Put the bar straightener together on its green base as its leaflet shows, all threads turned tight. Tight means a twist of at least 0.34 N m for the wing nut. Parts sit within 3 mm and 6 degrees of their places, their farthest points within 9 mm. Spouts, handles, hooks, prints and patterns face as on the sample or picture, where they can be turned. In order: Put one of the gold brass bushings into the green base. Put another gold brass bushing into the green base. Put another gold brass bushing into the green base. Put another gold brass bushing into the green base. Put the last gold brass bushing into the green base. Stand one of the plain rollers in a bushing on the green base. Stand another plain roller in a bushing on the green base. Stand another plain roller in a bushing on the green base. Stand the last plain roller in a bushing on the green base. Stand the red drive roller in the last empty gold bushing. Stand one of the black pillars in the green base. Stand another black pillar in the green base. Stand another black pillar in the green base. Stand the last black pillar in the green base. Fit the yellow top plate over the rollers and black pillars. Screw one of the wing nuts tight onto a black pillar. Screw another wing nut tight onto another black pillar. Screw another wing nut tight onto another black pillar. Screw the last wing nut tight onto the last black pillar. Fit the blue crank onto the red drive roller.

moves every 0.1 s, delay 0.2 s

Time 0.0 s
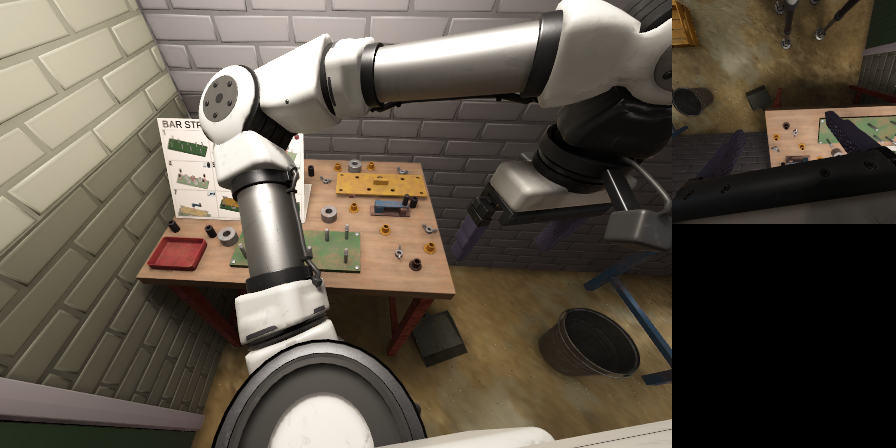C549 R555569298500600500401500488110e473537326

hold
R499500505
R498500512500500500460
R495501526500497500460
R492501541500494500460
R490503552500491500460
R489504557500489500460
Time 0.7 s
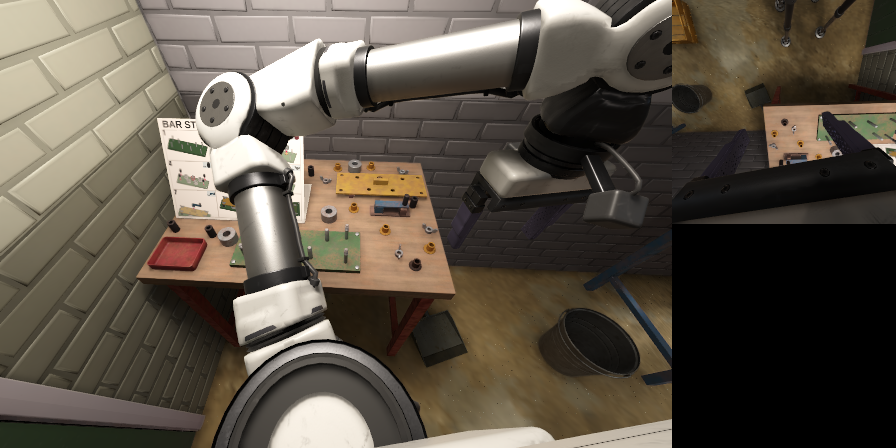C549 R554569306500600500401500485094e472539326

R489507558501487500473e486506497
R489509559501486500500e486493491
R489512558501486500500e489493492
R489514558501487500500
R490519556501487500500
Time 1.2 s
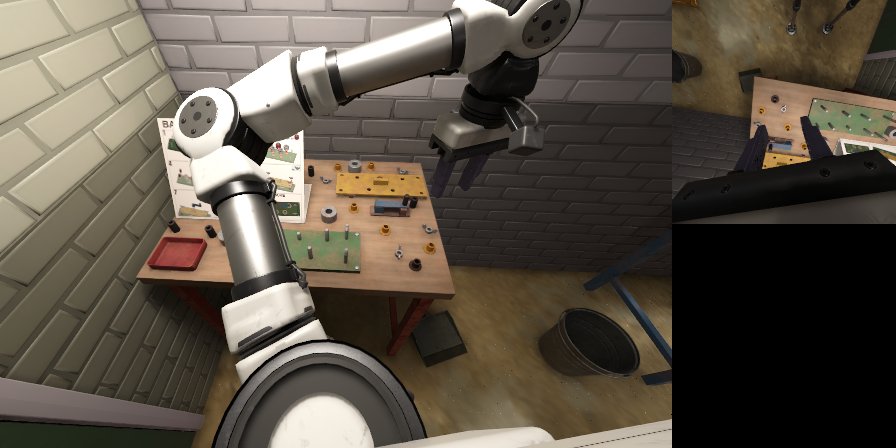C549 R548573334500600499406500465046e464543325

R491524555501487500500
R491529551501487500500
R492535548501487500500
R493542542501486500500
R494547535501486500500
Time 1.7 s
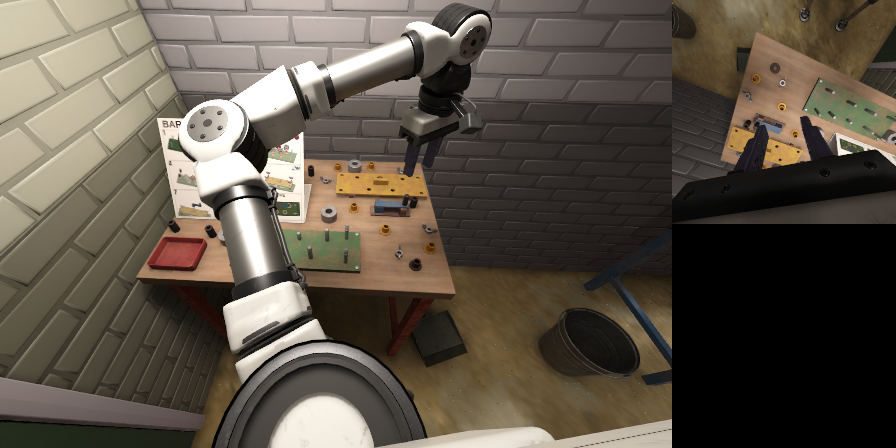C549 R543584362500600499417500444046e463547326

R496551526501488500500
R498552518501490500500
R499545510500493500500
R500531505
R500517501501499499500
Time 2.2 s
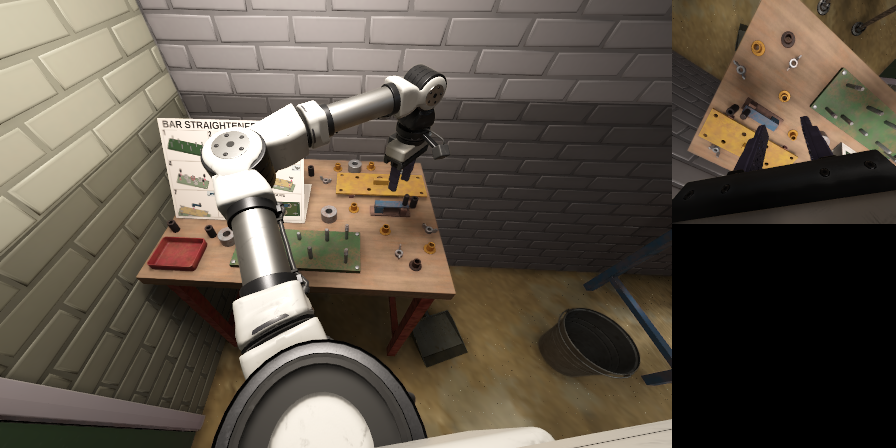C549 R541611376500600500431499428046e464561330

hold
hold
hold
R500501500
R498505501
R496512501
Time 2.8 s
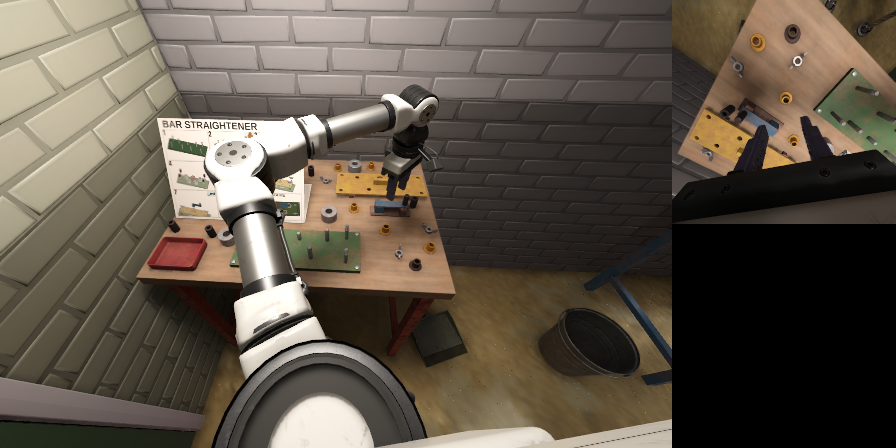C549 R541615377500600500432501427046e463563330

R496524501
R498535500
R500544499499500500500
R501549499
R501551500
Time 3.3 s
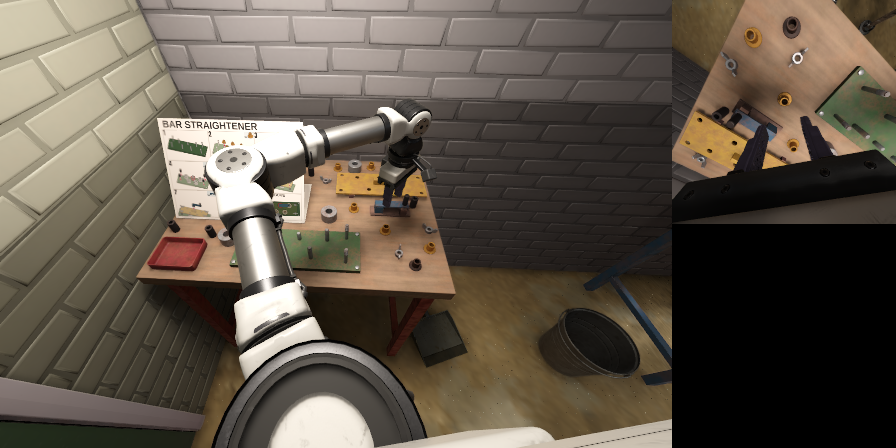C549 R539624377500600500432501427046e462567330

R500548500
R500541500
R500532500
R500523500
R499515500
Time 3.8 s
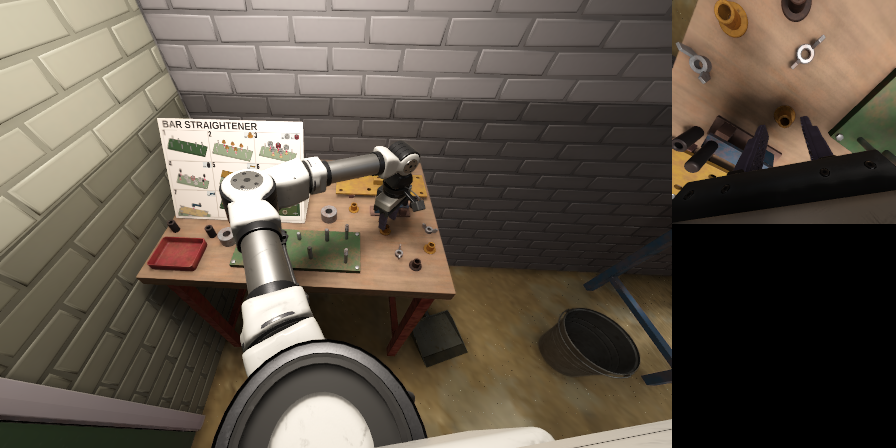C549 R540649377500600499432500427046e463579331

R500507500
R500502500
hold
R500500500500500500460
R500500500500500500460
R500500500500500500460
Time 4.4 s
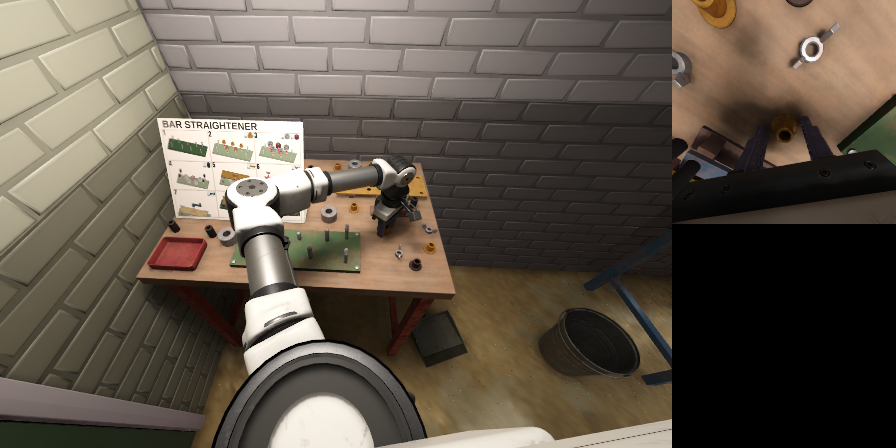C549 R539656377500600500432500427046e463582331

hold
hold
R500500500500500500490
R500500500500500500490
R500500500500500500490
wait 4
R500500500500500500510
R500500500500500500507
hold
hold
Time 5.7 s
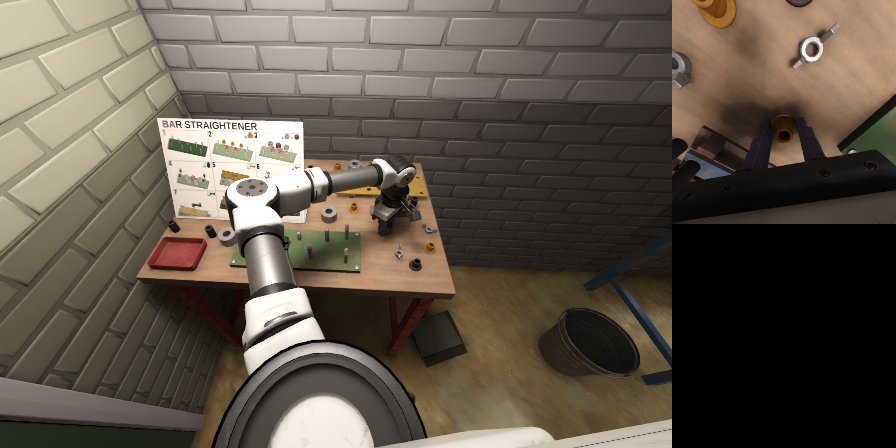C549 R539656377500600500432500427035e463582331

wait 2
R500499500
R500496500
R500496500500500500460
R500497500500500500460
R500499500500500500460
